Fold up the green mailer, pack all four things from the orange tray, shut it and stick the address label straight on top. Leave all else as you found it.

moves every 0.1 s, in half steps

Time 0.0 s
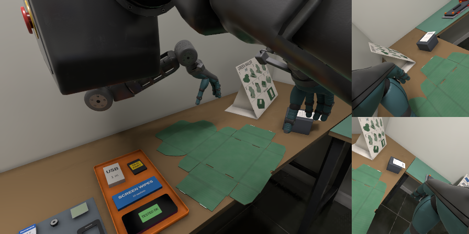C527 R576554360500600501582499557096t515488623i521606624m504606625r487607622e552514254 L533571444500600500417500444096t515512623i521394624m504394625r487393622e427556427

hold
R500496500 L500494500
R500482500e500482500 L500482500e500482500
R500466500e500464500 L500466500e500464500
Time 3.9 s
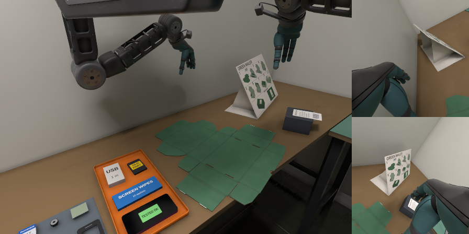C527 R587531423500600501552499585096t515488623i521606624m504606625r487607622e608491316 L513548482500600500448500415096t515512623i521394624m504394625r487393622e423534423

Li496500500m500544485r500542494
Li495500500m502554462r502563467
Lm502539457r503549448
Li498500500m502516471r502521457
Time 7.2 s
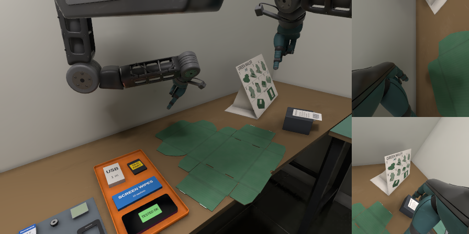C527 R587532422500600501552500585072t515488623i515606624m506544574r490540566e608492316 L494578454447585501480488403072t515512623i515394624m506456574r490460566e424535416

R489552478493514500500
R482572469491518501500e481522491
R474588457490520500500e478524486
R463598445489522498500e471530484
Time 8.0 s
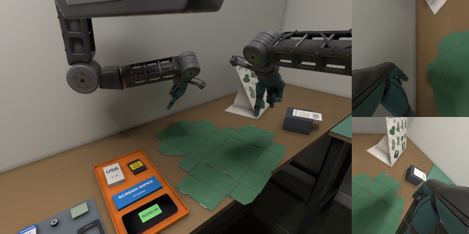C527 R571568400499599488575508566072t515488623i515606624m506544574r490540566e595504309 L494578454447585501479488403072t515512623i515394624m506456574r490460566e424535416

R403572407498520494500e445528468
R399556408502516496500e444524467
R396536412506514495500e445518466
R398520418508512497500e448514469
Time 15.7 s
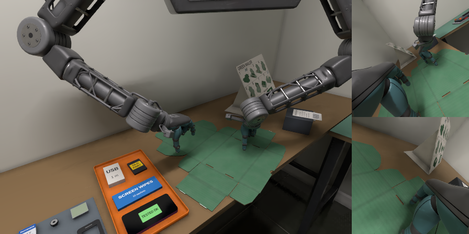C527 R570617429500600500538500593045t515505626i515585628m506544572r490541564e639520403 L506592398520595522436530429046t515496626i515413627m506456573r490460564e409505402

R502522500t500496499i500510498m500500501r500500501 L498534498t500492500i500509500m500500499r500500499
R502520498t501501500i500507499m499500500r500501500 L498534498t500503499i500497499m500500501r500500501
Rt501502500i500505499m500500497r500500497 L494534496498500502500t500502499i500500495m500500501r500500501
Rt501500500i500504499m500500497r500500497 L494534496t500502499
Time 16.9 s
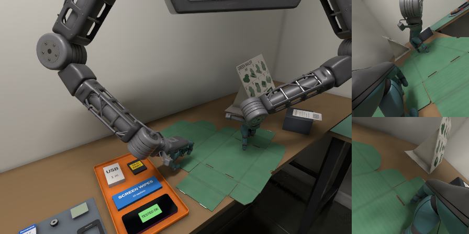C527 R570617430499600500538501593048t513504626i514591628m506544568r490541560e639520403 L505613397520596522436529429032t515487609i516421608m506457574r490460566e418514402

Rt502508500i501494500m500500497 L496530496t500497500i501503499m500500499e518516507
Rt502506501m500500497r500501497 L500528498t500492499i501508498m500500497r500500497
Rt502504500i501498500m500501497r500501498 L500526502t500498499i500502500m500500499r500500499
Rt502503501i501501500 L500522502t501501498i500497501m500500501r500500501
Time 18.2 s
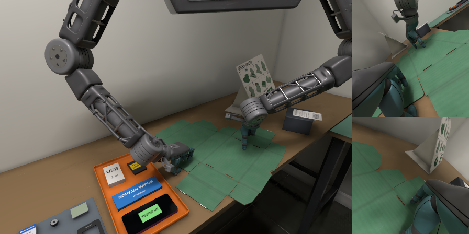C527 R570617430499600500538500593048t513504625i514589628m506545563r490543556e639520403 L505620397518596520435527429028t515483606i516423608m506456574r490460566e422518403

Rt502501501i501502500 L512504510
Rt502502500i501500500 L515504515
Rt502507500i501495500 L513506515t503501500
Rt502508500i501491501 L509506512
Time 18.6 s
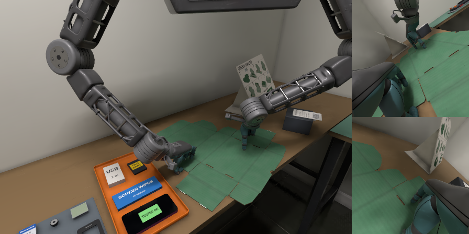C527 R570617429500600500538500593048t513505626i514592627m506545563r490543556e638520403 L507619399519596520435528429030t517485607i516423608m506456574r490460566e423518403

Rt502506501i501492501 Lt502500500
Rt502502501i501496501
Rt502499500i501499500 Lt501499499
Rt502496500i501502500m500499501r500500501 L504506506
Rt502498500i501500500m500499502r500500502 L506502508t500498499
Rt502497500i501501500 L508496510
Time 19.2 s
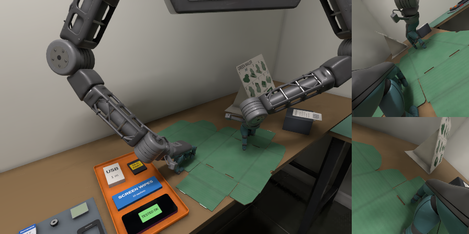C527 R570617429499600500538501593047t513506626i514592627m506544564r490543557e639520403 L507620399518596520435527429030t518484607i516423608m506456574r490460566e423518403

Rt502498500i501500500r500499501 L509488512
Rt502499500i501498500 L511476514t499498499
Rt502498500i501499500m500500499r500500499 L515466519t499497499
Ri501500500 L521458525
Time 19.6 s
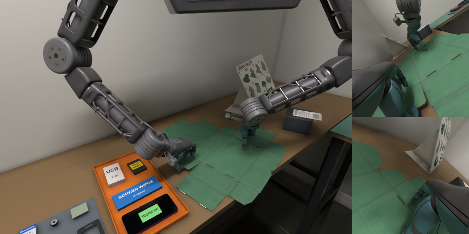C527 R570617429499600500538501593048t512506626i514593627m506544565r490542557e639520403 L508616400519596520435527429031t517486608i516423608m506456574r490460566e421517403

Rt502495499i501501500m500500501r500500501 L529454535t499495498
Rt502494499i501502500m500500502 L540454548t499495498
Rt503492499i502503500m500500503r500499503 L551460560e503504522
R504518498502500498500m500500503r500499503 L559472567t500495498
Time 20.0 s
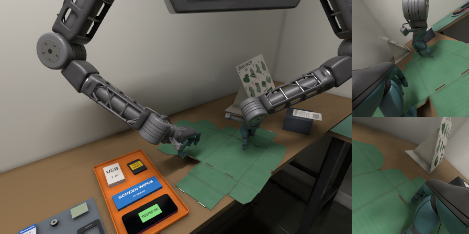C527 R570617429499600499538501592048t511507625i513595626m506544566r490542558e639520403 L512607404518596520435527429029t515484607i516423608m506456574r490460566e418514405

Rt504490500m500499503r500499503 L561492573t502497499
R504518496i501502499m500499503r500499503 L553514566
Rt503492499m500500503 L542532552t502505502
Rt503499500i500498500 L536540542t501505501
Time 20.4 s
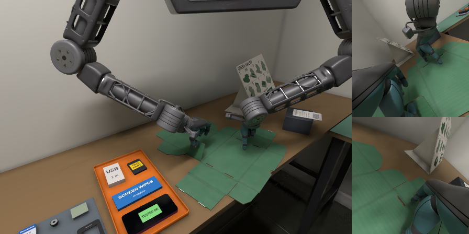C527 R571617430499600499538501592051t512503626i515594627m506543570r490540562e639521403 L524606418519596521435528429025t516480605i516423607m506456574r490460566e423519409

Rt503505500i501493500m500500499r500501499 L531550533t501504501
Rt503509501i501489501m500500497r500500497 L525556529
Rt503507501i501491501r500500497 L515550517e537522514
Rt503506501i501494500m500500497r500501497 L504526504t500502500
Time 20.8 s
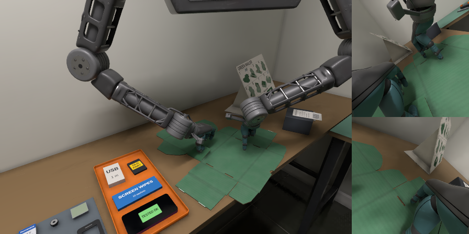C527 R571617430500600500538500592048t512503625i515590628m506544568r490541560e639520403 L530617424519596521436529429028t517483607i516423607m506456574r490460566e432524412

Rt503504501m500500497r500501497 L492474492
Ri501497500m500500497 L483436483
Ri500498500m500500497r500501498 L475428473t499501500
Rt502506501i500496500m500501498 L471442469t499500500e458472490
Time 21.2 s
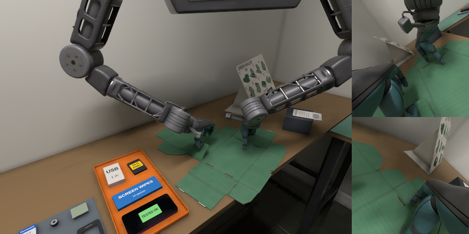C527 R571617430500600500538500592048t512503626i515589628m506544565r490542557e639520403 L528609423519596521435529429029t517484607i516423607m506456574r490460566e425521410

Rt503508501i501493500r500501499 L469452465t499499500e464474490
Rt503509500i501492500m500501499 L478456463
Rt503511500i501491500 L512464446
Ri501491500 L545474426
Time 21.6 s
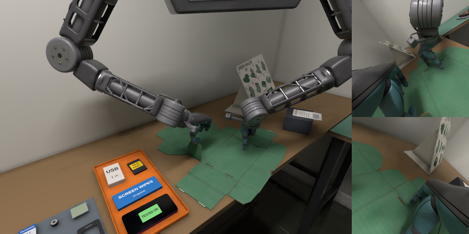C527 R570617430500600500538500592048t512504625i514588628m506545563r490543556e639521403 L525598414519596521435529429028t516483607i516423607m506456574r490460566e421517407

Rt504509501i501493500 L556488406
Rt503506501i501496500 L546500396e552532456
Rt503504501i501499500 L541508390e556530454
Rt503502500i500500499 L539514390e560526451
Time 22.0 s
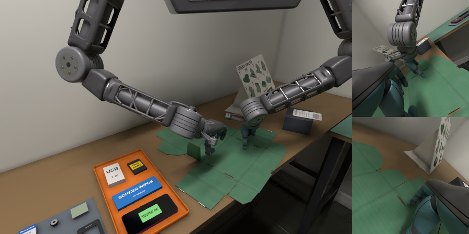C527 R570617430500600500538500592047t512504626i515587628m506545563r490543556e638521403 L536597393519596522436529429028t516483607i516423607m506456574r490460566e431524398

L537522389e562522447
Rt503503500 L535530391e568520445
Rt503501501i501501500 L532538395e574518447
Rt503499501i501503499 L530550401
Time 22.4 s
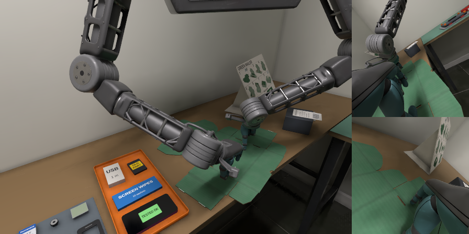C527 R570617430500600500538500592048t512504625i515588628m506545563r490543556e638521403 L543602374519596522436529429028t516483607i516423607m506456574r490460566e446528386

Rt503497500i500505499m500500502r500499501 L528570415
Rt503498500i500504499m500499503r500499502 L523580435500500500500
Rt503502500i501499499m500500502 L512564464504500496500
Rm500500499r500501500 L502542490508500492500
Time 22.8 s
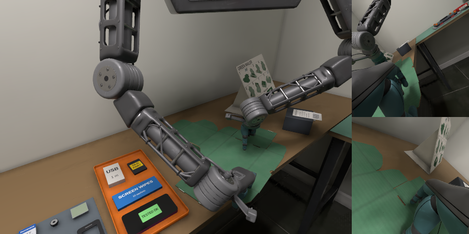C527 R570617430500600500538500592047t512504625i515589628m506544565r490542557e638520403 L549616358520595523436531429028t516483607i516423607m506456574r490460566e464529378

Rt502501500i500500499r500501499 L496532500510500490500e539498486
Rt503500500i500502499 L500526502510502490500e539496484
Rt503498500i500503499 L506518506
Rt503496500i500505499m500500502r500499501 L511508516
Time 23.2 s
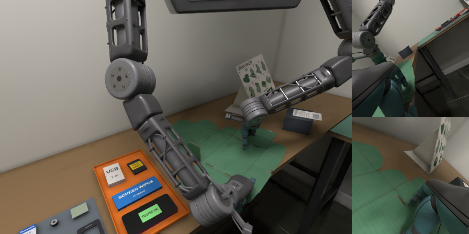C527 R570617430500600500538500592047t512504625i515589628m506545564r490543557e638520403 L550622358527592530438540432028t516483607i516423607m506456574r490460566e472529375

Rt503495500i500506498m500500503r500499502 L515502521
Rt503494500i500507498m500499504r500499503 L513500517
Rm500499504r500499503
Rt503493499i500507498r500499503 L500500502
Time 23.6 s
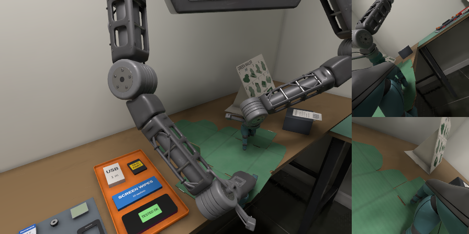C527 R570617430499600500538500592047t512504625i515589628m506544568r490541560e638520403 L553622363527592530438540432028t516483607i516423607m506456574r490460566e472530377

Rt503495500i501506499m500500502
Rt503496500i501504499
Rm500500499
Ri500504499r500500499
Rt503498500i500502499m500500498 L496500496
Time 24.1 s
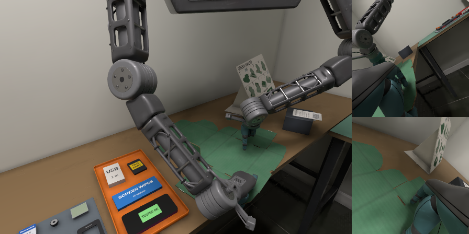C527 R570617430499600500538500592047t512504625i515590628m506543569r490541561e639520403 L553622363527592530438540432028t516483607i516423607m506456574r490460566e472530377

Rt503499500i500501499m500501498r500501498
Rm500501498r500501498 L496500496
Rm500501498r500501498
Rt503498500i501503499
Rt503496500i501504499
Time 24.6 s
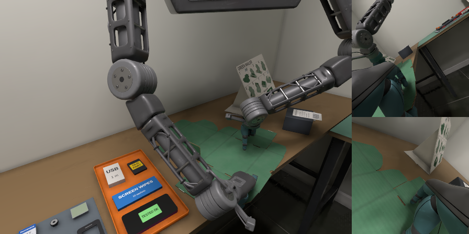C527 R570617430500600500538500592048t512504625i515589628m506545566r490542559e638520403 L553622362527592530438540432028t516483607i516423607m506456574r490460566e472530377

Ri501505499m500499501r500500501 L498492498494498506500
Rt503495500i500506499m500499502r500499502 L498480498485498515500
Rm500499502 L498474500483500515500
Rt503495500i500505499m500500502 L500474502
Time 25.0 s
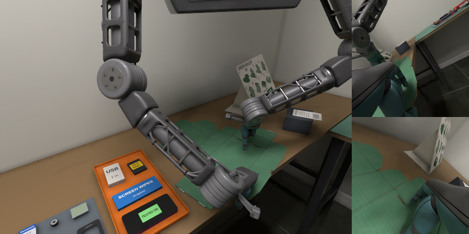C527 R570617430499600500538500592047t512505626i515591628m506544568r490541560e638520403 L552619362519596522436529429028t516483607i516423607m506456574r490460566e465529377

Rt503496500i500502499m500500501 L504472506t501500499
Rt503497500i501501499m500500499r500500499 L506466508
Rm500500498 L513458515
R502520494t503496500i501502500 L521454523
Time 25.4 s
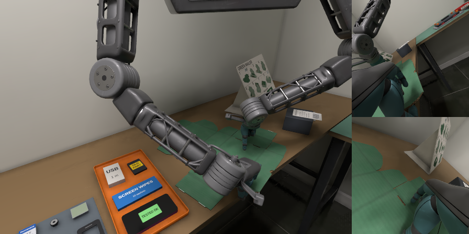C527 R570617430500600500538500592048t512505626i515592627m506544567r490541560e638520403 L555611364519596521436529429028t517483607i516423607m506456574r490460566e460529378

Rt503495500i500503500m500501500 L531456533
Rt503494499i500504499m500500502r500500501 L536464542
Rt503493499r500500502 L542476548t499500500
Rt503492499i500505499m500499503r500500503 L544488550
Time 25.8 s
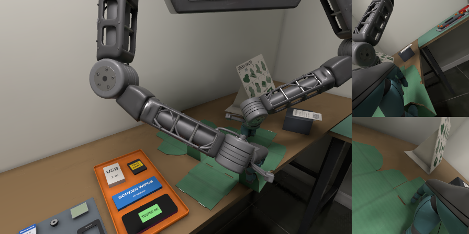C527 R570617430499600500538500592048t512505625i515592626m506544569r490541561e638520403 L563605373519596522436529429028t516483607i516423607m506456574r490460566e460530380

L544506548
Rm500500502r500499502 L540526544
Rm500500502 L532544539
Rt502495500r500500501 L527556531
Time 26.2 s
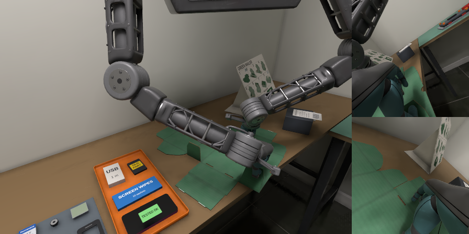C527 R570617430499600500538500592054t513500625i514596626m506543572r490540563e638520403 L571611382519596522436529429028t516483607i516423607m506456574r490460566e467532383

Rr500500501 L521556523t500499500
Ri501501500m500500501 L511544512
Rt502497499i501501500 L498502498
Rt502500500i501497501m500500499r500500499 L486452489t501500500e460500498
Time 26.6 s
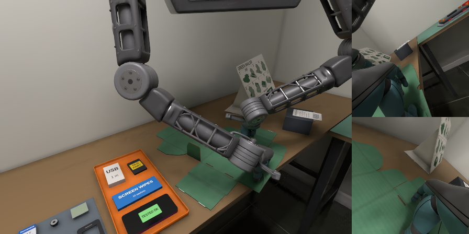C527 R570617430499600500538500592054t513500626i515596626m506543573r490540564e638520403 L573616385519596522436529429027t515482606i516423607m506456574r490460566e473532385

Rt502502500i501495501m500500497r500500497 L479428479e446496492
Rt502501500i501497500m500500497 L473434471t500501500
Ri500497500m500500497r500501498 L469448467
Rt501499500i500498500 L469454467
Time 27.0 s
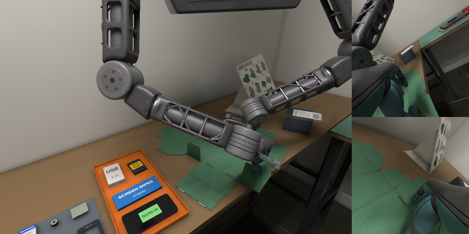C527 R570617430499600500538500592055t513500625i515597626m506543569r490541561e639521403 L568603380519596521436529429028t516483606i516423607m506456574r490460566e463531382

Ri500499501 L457460474
Rt502498500i501499500m500500501r500500501 L437468483
Rt502497500i501500500m500500502 L416482486
Rm500500502r500499502 L407494478e428480509
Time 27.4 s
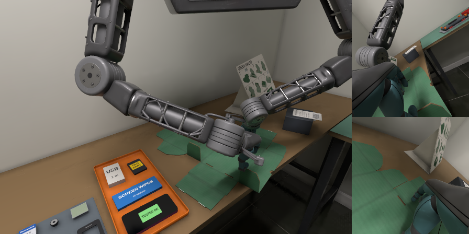C527 R570617430499600500538500592055t513500625i515596626m506543569r490541562e639521403 L556596376519596521436529429028t516483606i516423607m506456574r490460566e450528381

Rm500500502 L405506466e436480509
Rt501496499i500501500m500500502r500500502 L406512460
L408520456
Rr500500501 L412526454
